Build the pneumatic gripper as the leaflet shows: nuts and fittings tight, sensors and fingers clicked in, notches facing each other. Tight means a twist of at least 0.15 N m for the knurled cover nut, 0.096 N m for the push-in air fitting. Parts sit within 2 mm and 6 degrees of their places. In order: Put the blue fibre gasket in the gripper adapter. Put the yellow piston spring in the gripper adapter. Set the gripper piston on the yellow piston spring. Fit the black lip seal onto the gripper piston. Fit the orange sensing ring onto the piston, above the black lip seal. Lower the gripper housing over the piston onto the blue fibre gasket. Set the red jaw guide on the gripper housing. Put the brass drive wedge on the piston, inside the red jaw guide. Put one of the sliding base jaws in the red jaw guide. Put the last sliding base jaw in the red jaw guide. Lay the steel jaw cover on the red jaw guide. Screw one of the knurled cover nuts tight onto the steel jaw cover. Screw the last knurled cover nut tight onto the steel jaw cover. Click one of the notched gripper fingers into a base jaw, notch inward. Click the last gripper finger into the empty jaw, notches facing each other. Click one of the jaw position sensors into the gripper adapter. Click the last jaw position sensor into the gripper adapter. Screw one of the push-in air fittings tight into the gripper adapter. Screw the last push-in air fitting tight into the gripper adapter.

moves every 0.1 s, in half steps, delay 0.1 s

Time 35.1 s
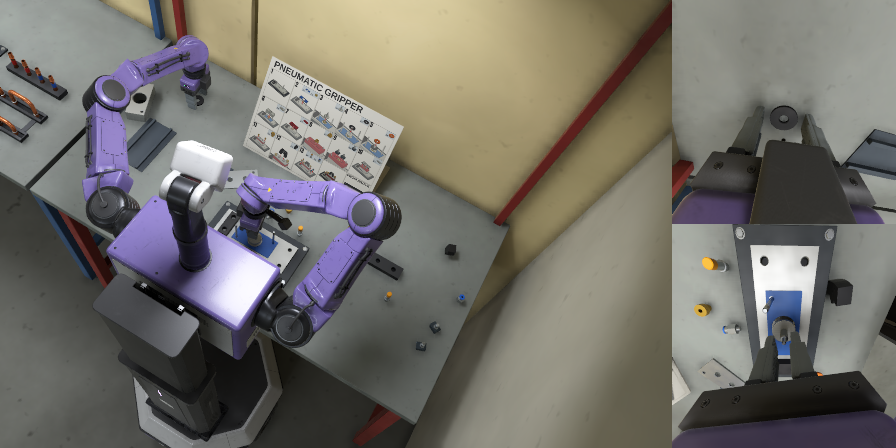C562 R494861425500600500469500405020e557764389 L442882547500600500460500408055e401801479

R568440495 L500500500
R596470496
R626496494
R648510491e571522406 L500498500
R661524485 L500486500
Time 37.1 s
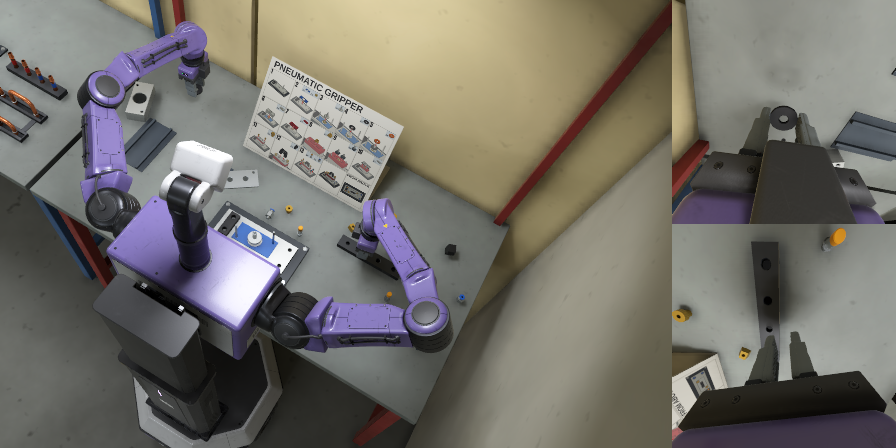C562 R569865415500600500469500405020e586781338 L442869547500600500460500408038e399795478

L510496481
L519492457
L534486419e457474481
L546480387e449468476
L559476361
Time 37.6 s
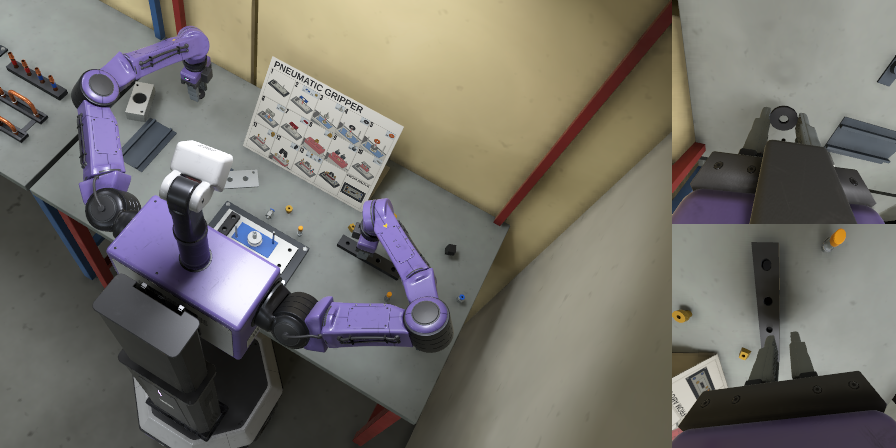C562 R569865415500600500469500405020e586781338 L445868541500600501460500408038e396793477

L565474346
L566474340
L566476336e481462476
L566476336e492464481
L568476336
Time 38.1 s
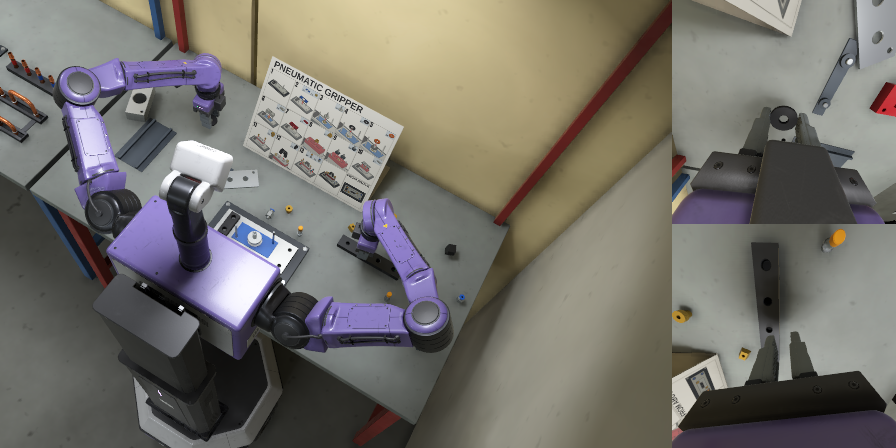C562 R569865415500600500469500405020e586781338 L458863512500600501460501408038e388785472

L568476336
L568474336
L566474336498502500500e541450487
L566474336e553448485
L566476336e564448484
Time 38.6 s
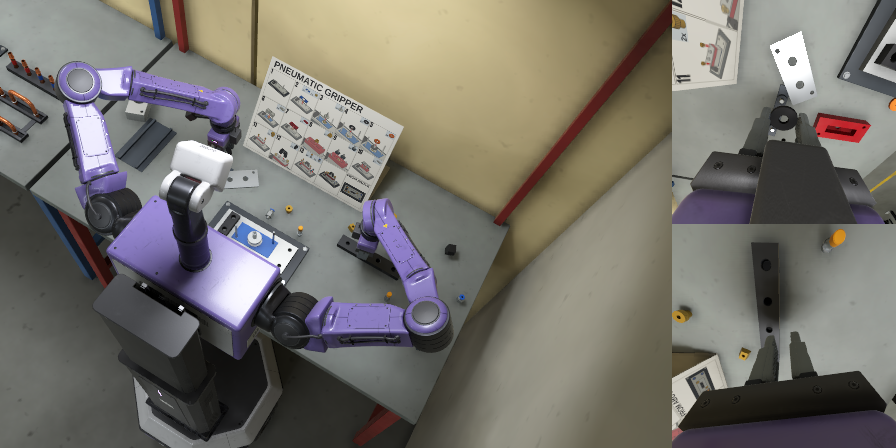C562 R569865415500600500469500405020e586781338 L471858482500600501460501408038e392776468

L568476336e576444480
L568476336
L568476336
L564476341
L561478347e598452459
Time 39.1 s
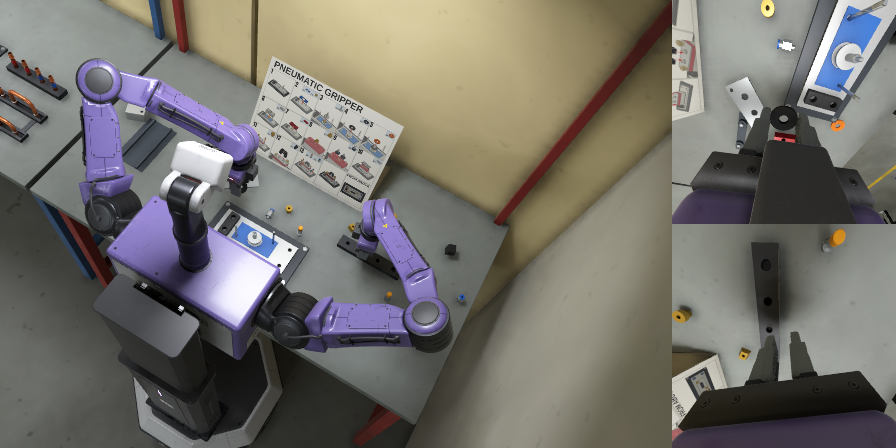C562 R569865415500600500469500405020e586781338 L484853452500600501460501408038e406765464

L555484364
L548494383
L537518413
L524542438
L516552464
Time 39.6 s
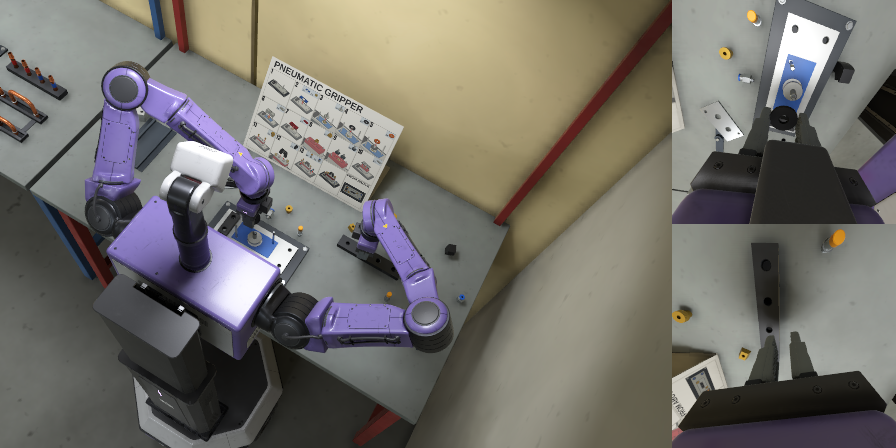C562 R569865415500600500469500405020e586781338 L493852429499600501460501408038e424757456

L508552483
L503536494
hold
hold
hold
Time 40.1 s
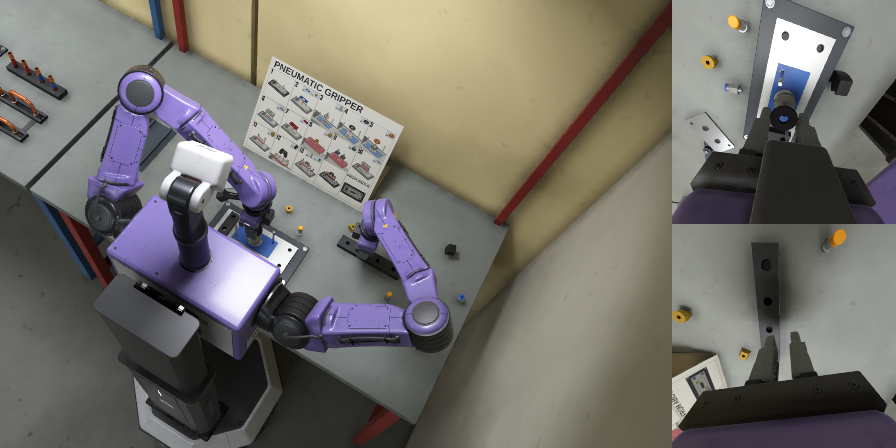C562 R569865415500600500469500405020e586781338 L494860426500600500460500409038e431758456

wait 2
L500504498
L500508498
L500512498
L500514500
L500514500e505510509
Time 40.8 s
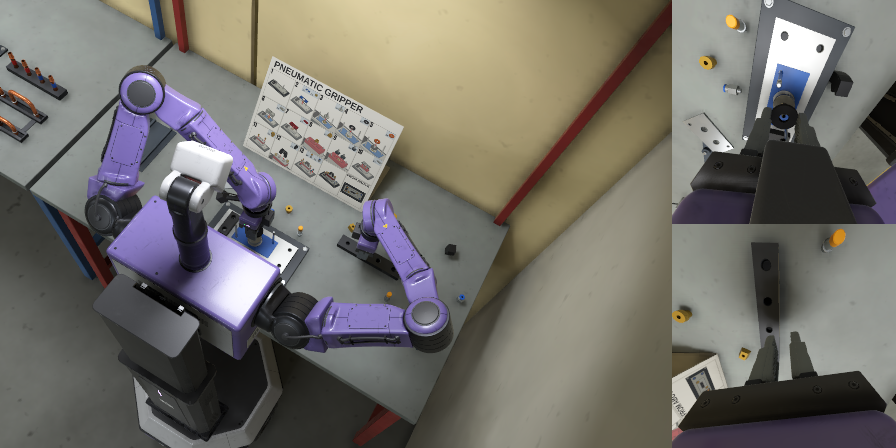C562 R569865415500600500469500405020e586781338 L494861425500600500460500409036e432759455

L500514500498500500492e505510509
L500514500e505510509
L500518500
L500500500500500500500
hold
